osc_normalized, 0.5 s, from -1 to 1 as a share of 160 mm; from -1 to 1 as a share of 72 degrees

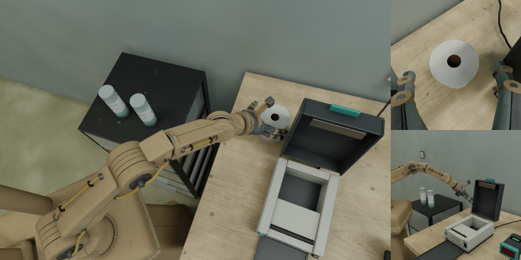R 623 86 1040, 71 10 -69, 14 -99 0, 106, tips 0 -64 122, 10 57 125, -10 62 123. Camera 368 -162 1733, 7 41 -91, 90 -41 -12

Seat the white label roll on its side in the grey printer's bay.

[0.083, 0.046, -0.278, -0.001, 0.000, 0.009, -0.48, 0.000, 0.083, 0.017, 0.000, -0.075, 0.017, 0.000, -0.067, 0.013]
